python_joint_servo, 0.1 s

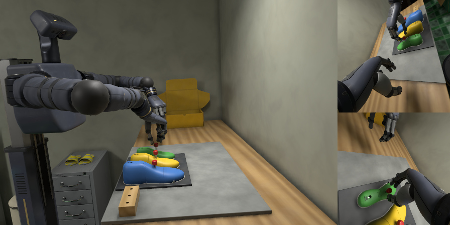R joints 87 33 -98 118 57 -53 46, 459 7 105, 0 1 -100, 64 77 1, 26, tips 15 26 125, 24 67 126, 7 68 125, -10 41 66, -22 39 59. L joints 70 77 -74 125 90 -53 -9, 434 235 137, 0 0 -100, -58 82 0, 55, tips 15 -12 124, 23 -82 125, 6 -82 126, -10 -40 66, -21 -39 60. Torso joints 662. Camera 608 -1006 402, -8 98 -17, 100 7 -6
right.servo_j([1.511, 0.580, -1.714, 2.054, 0.994, -0.927, 0.795])
right.gripper.move(0.026)
right.move_thumb(0.015, 0.026, 0.125)
right.move_index(0.024, 0.067, 0.126)
right.move_middle(0.007, 0.068, 0.125)
right.move_ring(-0.010, 0.041, 0.066)
right.move_little(-0.022, 0.039, 0.059)
left.servo_j([1.226, 1.340, -1.293, 2.173, 1.574, -0.930, -0.164])
left.gripper.move(0.055)
left.move_thumb(0.015, -0.012, 0.124)
left.move_index(0.023, -0.082, 0.125)
left.move_middle(0.006, -0.082, 0.126)
left.move_ring(-0.010, -0.040, 0.066)
left.move_little(-0.021, -0.039, 0.060)
torso.move(0.662)

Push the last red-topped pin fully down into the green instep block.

right.servo_j([1.571, 0.660, -1.684, 2.094, 1.102, -0.938, 0.721])
right.gripper.move(0.027)
right.move_thumb(0.014, 0.026, 0.125)
right.move_index(0.024, 0.068, 0.126)
right.move_ring(-0.010, 0.040, 0.066)
right.move_little(-0.021, 0.039, 0.059)
left.servo_j([1.227, 1.339, -1.293, 2.175, 1.572, -0.932, -0.160])
